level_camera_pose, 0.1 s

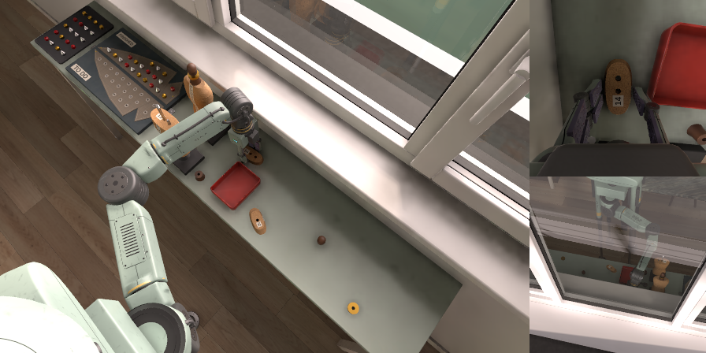R -71 982 517, 8 100 -6, -58 0 -82, 51. Base. Camera 1006, -2 92 40, 100 2 0
R482746379508600494442500418051 B500500500

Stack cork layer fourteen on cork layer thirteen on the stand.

R483746379508600494442500418051
